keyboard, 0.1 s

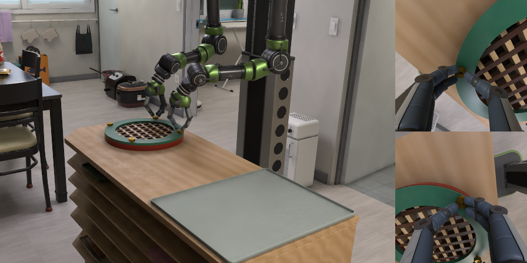R -175 622 2092, 2 100 0, 91 -2 40, 10, tips 0 -14 146, 12 14 147, -12 14 147. L -55 620 1905, 1 100 0, -98 1 18, 10, tips 0 14 146, 12 -13 147, -12 -14 147. Base. Camera 1527, 1 32 95, 100 -3 0

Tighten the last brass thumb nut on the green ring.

R> f1 x1 L> r1 x1
